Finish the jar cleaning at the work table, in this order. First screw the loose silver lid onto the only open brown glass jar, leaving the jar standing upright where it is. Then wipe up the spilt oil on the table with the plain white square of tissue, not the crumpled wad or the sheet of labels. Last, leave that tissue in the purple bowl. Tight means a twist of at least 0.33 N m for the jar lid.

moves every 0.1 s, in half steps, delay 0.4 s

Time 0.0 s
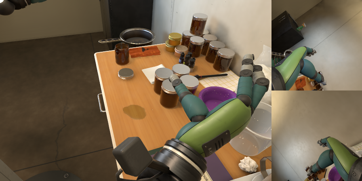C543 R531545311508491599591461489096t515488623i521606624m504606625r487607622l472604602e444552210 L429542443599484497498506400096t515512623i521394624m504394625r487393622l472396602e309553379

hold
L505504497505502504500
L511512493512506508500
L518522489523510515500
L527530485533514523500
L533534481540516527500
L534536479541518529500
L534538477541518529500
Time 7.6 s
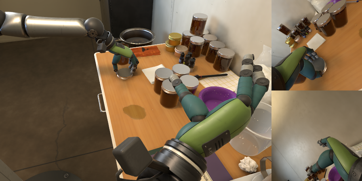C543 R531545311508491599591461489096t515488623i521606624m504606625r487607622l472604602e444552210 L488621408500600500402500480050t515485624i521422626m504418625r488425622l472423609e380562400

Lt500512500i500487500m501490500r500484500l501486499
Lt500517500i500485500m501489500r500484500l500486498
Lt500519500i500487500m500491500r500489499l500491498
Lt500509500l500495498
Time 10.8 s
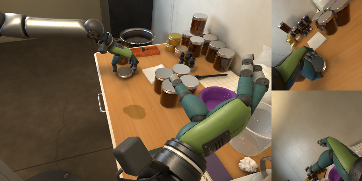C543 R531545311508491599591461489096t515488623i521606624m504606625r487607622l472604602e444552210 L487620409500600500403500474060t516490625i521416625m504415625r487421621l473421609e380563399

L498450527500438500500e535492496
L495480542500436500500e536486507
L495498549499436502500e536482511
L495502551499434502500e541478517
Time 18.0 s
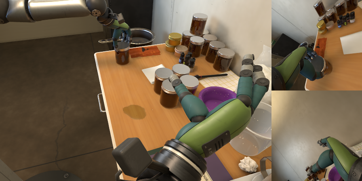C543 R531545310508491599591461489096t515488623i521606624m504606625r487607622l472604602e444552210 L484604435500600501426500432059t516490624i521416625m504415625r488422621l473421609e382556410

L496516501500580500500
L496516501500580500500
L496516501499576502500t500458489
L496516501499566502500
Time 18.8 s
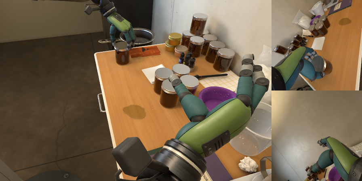C543 R531545310508491599591461489096t515488623i521606624m504606625r487607622l472604602e444552210 L483605435500600501414500550059t517491625i521416625m504416625r488422621l473421609e384540426

hold
L498506499
L500498500502498501500t499468494i499517498m501511498r500503500
Lt500489500i500506500m500504500r500501500
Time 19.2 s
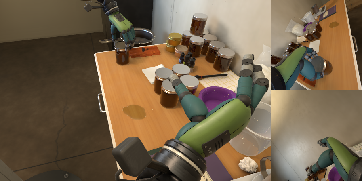C543 R531545310508491599591461489096t515488623i521606624m504606625r487607622l472604602e444552210 L483605435501600500424501565059t516491624i521417625m504416625r488422621l473421609e391538425

L500498500500500500500t501501500i500499500m500499500r501500500l500499500
Lt501501500i500499500r500499500l500498500
Lt501501500i500498500m500498500r500498500l500497500
Lt500501500i500498500m500498500r500497500l500497500
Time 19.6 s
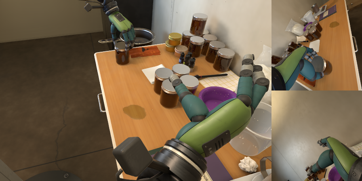C543 R531545311508491599591461489096t515488623i521606624m504606625r487607622l472604602e444552210 L483605435500600501423500564060t515491624i521416625m504415625r487421621l473421609e390538425

Lt500505500i500494500m500494500r500493500l500493500
Lt500508500i499491500m500491500r500488500l500490499
Lt500505500i499494500m500494500
Lt500501500i500499500m500499500
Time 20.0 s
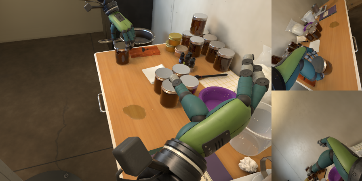C543 R531545311508491599591461489096t515488623i521606624m504606625r487607622l472604602e444552210 L483604435500600500423500564065t516494624i522414626m504414625r488420621l473418609e390538425

Lr500498500l500498499
Li500501500l500498499
L500498500
L500484500
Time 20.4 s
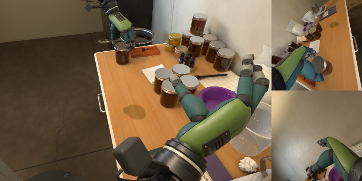C543 R531545311508491599591461489096t515488623i521606624m504606625r487607622l472604602e444552210 L483604435500600500423500564079t516501624i521406626m503406625r488408622l472408608e390538425

L500472500500496500500t500496500i500502500m501503500r500503500l500503501
L504476499500476500500t500491500i500507500m501508500r500508500l500509501e474494515
L507490496500454500500t500487500i500511500m500512500r500512500l499512500
L504498499500436500500t499488500i500511500m500512500r500512500
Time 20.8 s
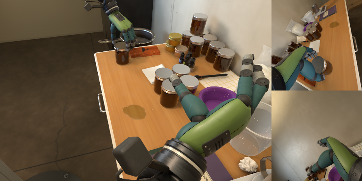C543 R531545311508491599591461489096t515488623i521606624m504606625r487607622l472604602e444552210 L483604435500600500423500564077t515499624i521408626m503407625r488407622l473409608e390538425

L502500501498424499500t499496500i500506500m500503500r500504500l499499499
L502500501499422498500t500492499i500503499m500502499r500504500l500499500e461524492
L502500501499420498500t500501500i500502500m500502500r500502500l500501500e472532481
L502502501500416500500t501500500i500501500m500502500r500503500e488538471
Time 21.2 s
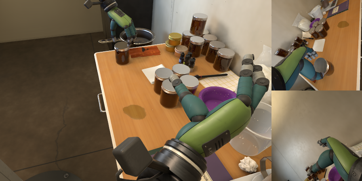C543 R531545311508491599591461489096t515488623i521606624m504606625r487607622l472604602e444552210 L484600434500600501410499544058t516489624i521416626m504417626r488417622l473420609e385537428

L502502501500410500500t501486498i500509499m500505499
L502502501500404500500t500498500i500502500m500502500
L499502502500400500500t500490499i500505500m500504500
L499504504500398500500t499506501i500498501m500500501
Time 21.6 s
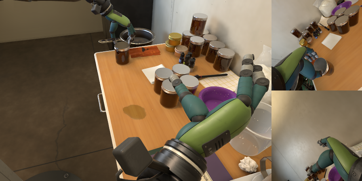C543 R531545310508491599591461489096t515488623i521606624m504606625r487607622l472604602e444552210 L484600435500600500401500485048t515484624i521421625m504421625r488422622l472421609e377542426

L497504503501400502500
L498504501501410502500i500498500m500499500e573510447
L498504499499426502500
L498504499499440502500
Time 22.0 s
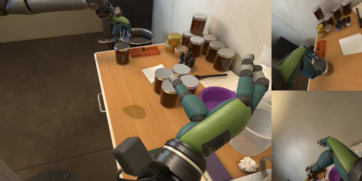C543 R531545311508491599591461489096t515488623i521606624m504606625r487607622l472604602e444552210 L485600435501600499436500423036t515477624i521426625m504425625r488423622l472422609e381551416

L499506498499464502500
L499510498
L497518497
L495524496
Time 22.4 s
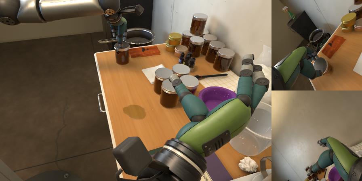C543 R531545311508491599591461489096t515488623i521606624m504606625r487607622l472604602e444552210 L484600436501600500493500400043t515482624i521425625m504424625r488423622l472422609e395555404

L493534496
L491544495
L491546495t501499500
Lt502499501i501499500m500499501
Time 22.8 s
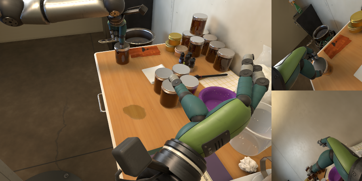C543 R531545310508491599591461489096t515488623i521606624m504606625r487607622l472604602e444552210 L484601436501600500503500400043t514483624i521425625m504424625r488423622l472422609e399554401

hold
Lt501496500i500501500
Lt501491499i500504500m500501500
L491546495500502506500t502485498i500507499m500503500
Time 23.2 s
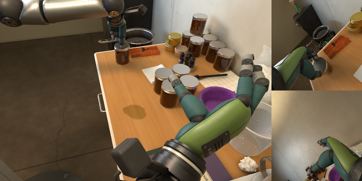C543 R531545310508491599591461489096t515488623i521606624m504606625r487607622l472604602e444552210 L484601436502600500503500400043t514483624i521425625m504425624r488423622l472422609e399555401

L491544495500516506500
L491544495500536506500
L492544500501552504500t501490499i500502500
L492544500501562504500t499494500i500498501m500499501e443502535
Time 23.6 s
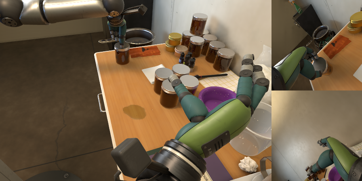C543 R531545310508491599591461489096t515488623i521606624m504606625r487607622l472604602e444552210 L485601436502600500503500400043t514483624i521425625m504424624r488423622l472422609e399555401

L489542501503570505500t498497500i500497501e438496544
L489542501503576505500t498499501i500496501
L489542501503580505500t497500501i500495501m500496501
L490542499503580505500t497501501
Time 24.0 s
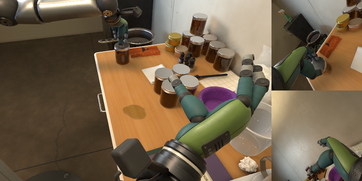C543 R531545310508491599591461489096t515488623i521606624m504606625r487607622l472604602e444552210 L485601435502600499474500404032t517477623i521431624m504429623r488423622l472422609e393555404

L489542501503576503500t497501501i501494501
L489540501503570503500t497501501
L491540501503560503500t497501501
L491540501501550502500m500498501
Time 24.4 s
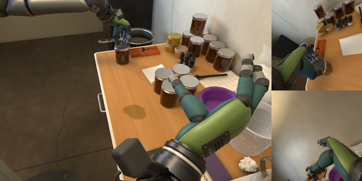C543 R531545310508491599591461489096t515488623i521606624m504606625r487607622l472604602e444552210 L485601434501600499426500433034t518479623i520431624m504428624r488423622l472422609e382552415

L491540501502530501500
Lt496500501
hold
Li500495501
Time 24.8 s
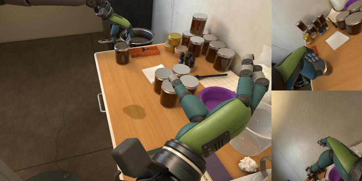C543 R531545310508491599591461489096t515488623i521606624m504606625r487607622l472604602e444552210 L485602434499600499403499475037t519481623i521431624m504427624r488423622l472422609e377545423

Lt496500501
L489544501501506502500m500498501
L487548500501510504500
L485554500500514506500
